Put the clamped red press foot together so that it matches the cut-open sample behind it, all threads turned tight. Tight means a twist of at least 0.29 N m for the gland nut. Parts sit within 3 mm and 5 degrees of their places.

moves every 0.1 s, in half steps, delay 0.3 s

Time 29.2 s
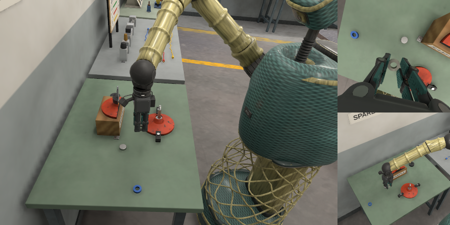C538 R488662433499600499481501598028e528553531

R538502600e533488589
R539502598e535490589
R536502591e536494583
R532502580e534498574
R524502560e525500556
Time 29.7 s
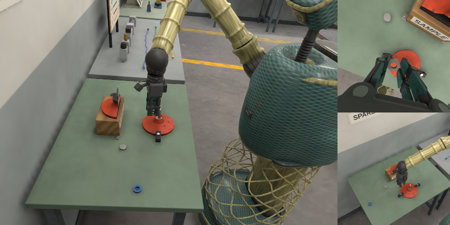C538 R499663459500600499481501598028e537548556

R516502542e517500536
R508500520e509500516
Re504500503
hold
hold
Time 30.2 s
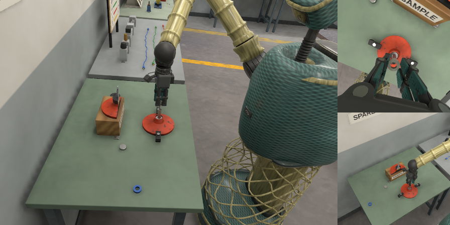C538 R506663476500600499481501598028e545547574

R498508500501500494500
R496516497502500488500
R495520497503500484500
R495522497503500484500
R498524500503500486500
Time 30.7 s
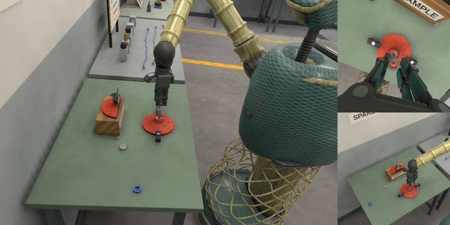C538 R506664476503600500481500598028e544548574

R498524500502500488500e473526494
R498520500502500492500
R498514500
R502506498
R504502499
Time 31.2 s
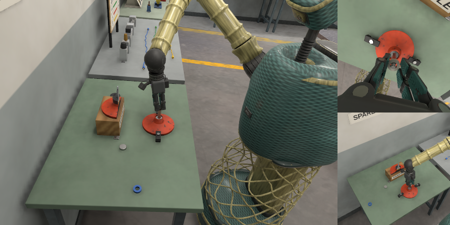C538 R505670476516599503481500598028e537554571

R504502501500500502500
R502504500499500504500
R502510500498500510500
R502516500497500514500
R504524501498500510500
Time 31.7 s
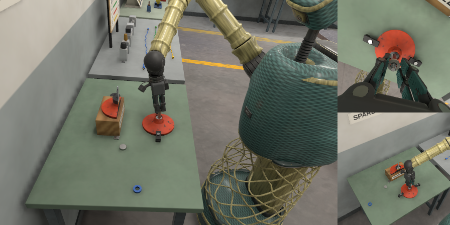C538 R506672476516599503481500598028e536555571

R502532500
R500534500e486512491
R500532500e485514493
R500522500e489510494
R500516498e493506494
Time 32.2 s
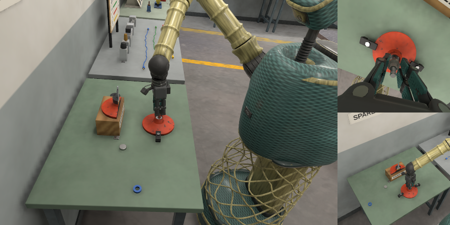C538 R506678476509600501481500598028e536554569

R500508498e496502497
R498504500500500502500e500500498
R500502500498500508500e507490497
R502502500498500512500e513484497
R504502501498500512500
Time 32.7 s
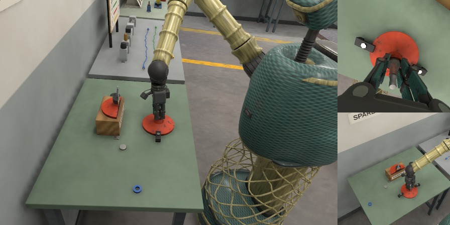C538 R506683476509600501481500598028e534556568

R504502501498500508500
hold
hold
R500500498500500500518
hold
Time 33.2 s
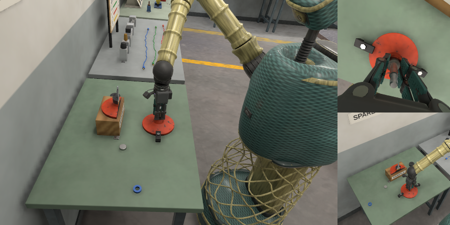C538 R506684476500600500481500598028e536553567

hold
hold
R500496500
R500482500
R500462500502500500503e515488515
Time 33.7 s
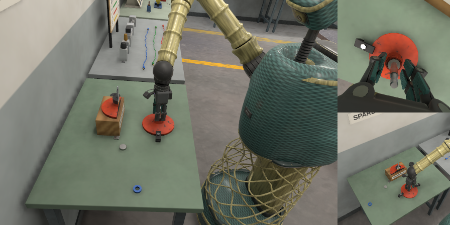C538 R506684476500600500481501598046e536553567

R502436500e526482524
R497420504500500500508e534480532
R475426521500498500500e530492543
R448446542500494500507e518510553
R427478558500486500500e503528554
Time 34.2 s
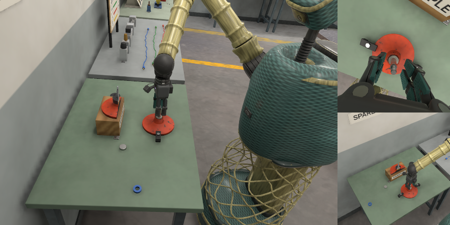C538 R506674477500600500481500598053e540551570

R417500564500478500508e491542551
R417512566502474500500e486548546
R417514566502474500508e485546542
R417514566502474500500e486544538
R417514566502474500504e487542534
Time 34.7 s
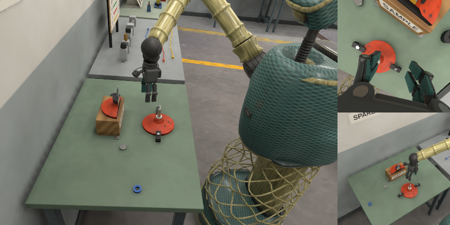C538 R490665490500600499469501595073e543555583

R417514566502474502500e488542530
R417514566502474502500e487540524
R417514566502474502500e486538519
R417514566502474500500e485538515
R419520565502474500500e481540512
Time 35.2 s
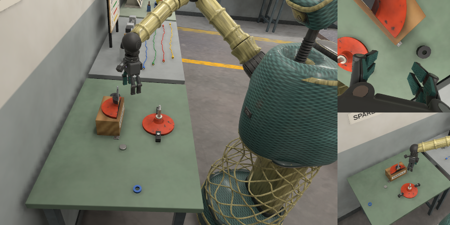C538 R467669508500600500446501584086e539567594

R425530558502474502500
R449554538500474502500
R476572517500474502500
R493566505502476502500e483534503
R500546500502476502500
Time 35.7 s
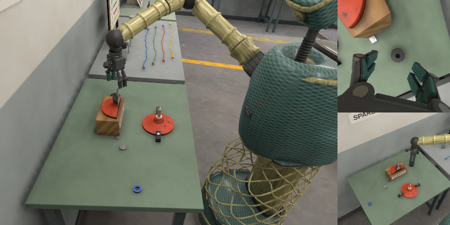C538 R446677526501600499426501567086e533580598

R502522498
hold
R500498498500498500500
hold
hold
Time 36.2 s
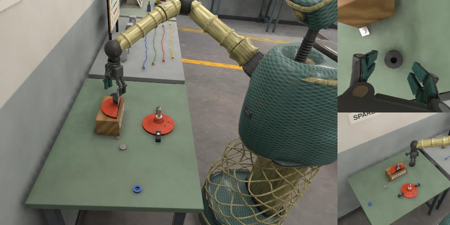C538 R445687527500600500416500555086e531586598

hold
hold
R503500496
R503500496
R501498496
hold
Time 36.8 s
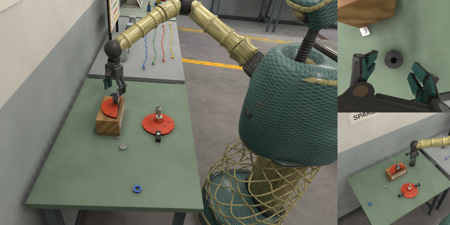C538 R445687527500600500416500554086e531586598

hold
hold
R500512498
R500526498500502500488
R500534498
R500532500500500500484
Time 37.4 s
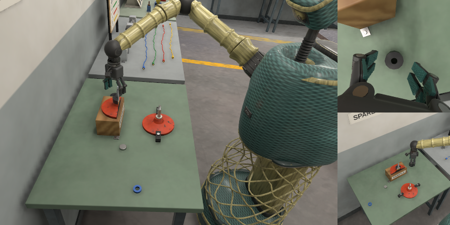C538 R445687526500600500416500554086e531586598

R500528500
R500522498e496512501
Re498510502
R500502500
hold
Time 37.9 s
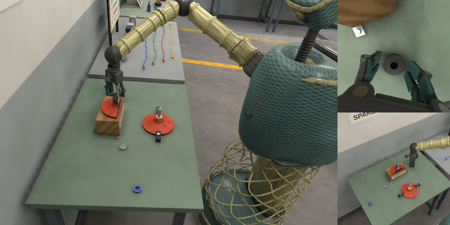C538 R445696526500600500416500554070e528589596

R502498500500500500475
hold
hold
R500500498
R500496498
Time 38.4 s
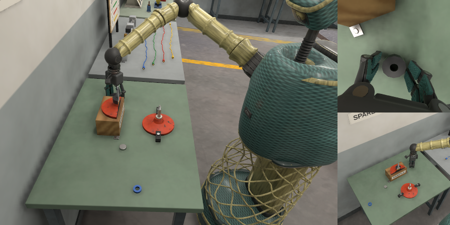C538 R445697526500600500416500554067e528589597

R500482498
R500462498
R505438497
R508418493e521470508
R515406487502490500500e524468511
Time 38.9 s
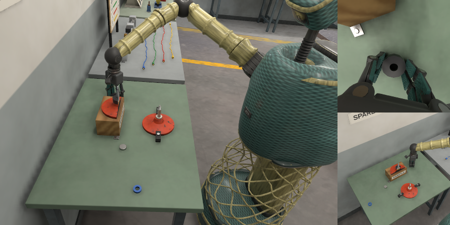C538 R445696526500600500416501554054e528589597

R524404481502478500500e525466509
R537408469500470500500e525466507
R549418459500466498500e523468505
R564438450500466498500e520472502
R573460442500466498500e515478499
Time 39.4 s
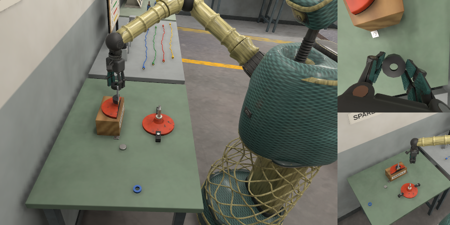C538 R448674524499600500412499548054e534581599

R579478435500466500500e509482496
R581490433500466500500e504486493
R581496433500466500500e500486488
R581500433500466498500e497488483
R582502431500466498500e494488480
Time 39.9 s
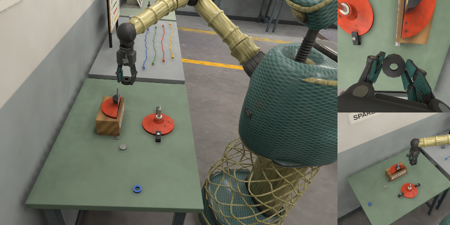C538 R467660508499600500401499515054e540573599

R581500433498466498500
R583500434498464498500
R583502434500464500500
R576506438500466500500e486492469
R566508446498466498500
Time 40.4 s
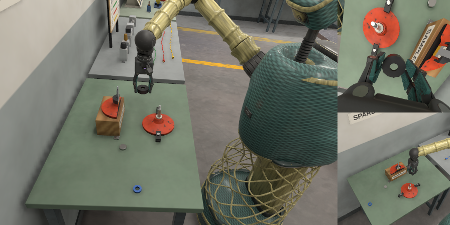C538 R487660492499600500401500486054e539569595

R547514463498466498500
R528518475500468498500
R513522486500480500500
R503526495
R502524500e489516502
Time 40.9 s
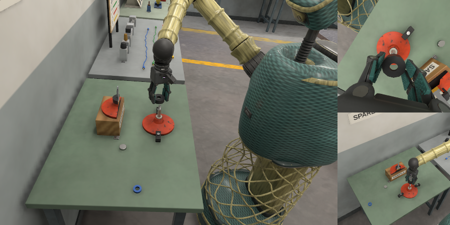C538 R505661478499600500411500455054e536567587

R502520500e489514502
R500510500e496506501
R500502498e498502500
hold
hold
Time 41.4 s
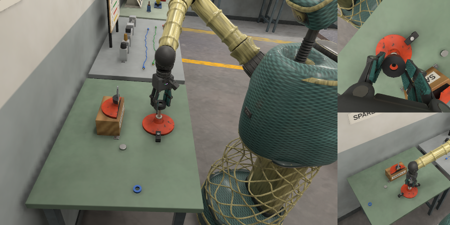C538 R507668476500600500415500447054e533569586

hold
hold
R500506500500486500500
R498516500500470500500
R498522502500466500500
R498522502500466500500
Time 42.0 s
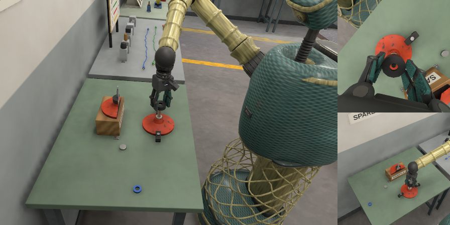C538 R507668476499600500416500446054e532570586

R500520500500466500500
R500516498500466500500e489522504
R500514498500466500500
R502516500500466500500
R502520498500466500500
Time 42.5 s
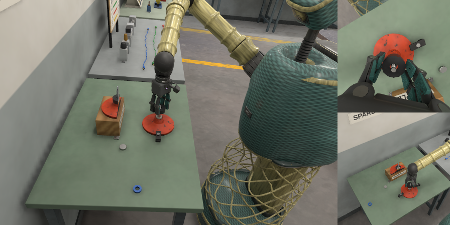C538 R506674476500600500437500422054e530574586

R500522498500466500500
R500524500500472500500e488522500
R500522500500478500500e490520500
R500516500500488500500e494510499
R502510498e495508495
